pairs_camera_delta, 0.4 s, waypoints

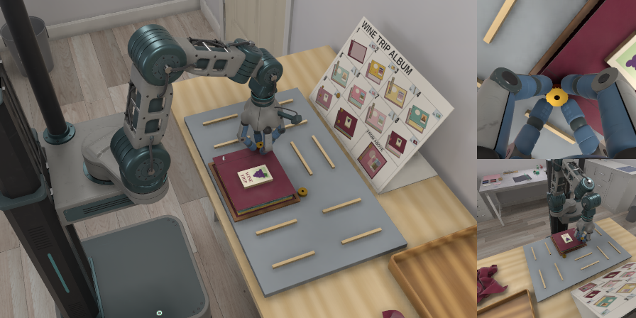R 61 -42 1431, 1 67 74, -96 21 -18, 22, tips 0 -20 157, 21 0 158, 0 21 158, -20 0 158. Base. Camera 1111, 0 -67 -74

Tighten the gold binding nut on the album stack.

position x=-1 y=+1 z=+0 rotation rx=+0.1 ry=+20.9 rz=+23.2 grip=-20 thumb thumb_x=+0 thumb_y=+17 thumb_z=-10 index index_x=-26 index_y=+0 index_z=-16 middle middle_x=+0 middle_y=-27 middle_z=-16 ring ring_x=+27 ring_y=+0 ring_z=-16 | base forward=+0 left=+0 turn_left=+0.0
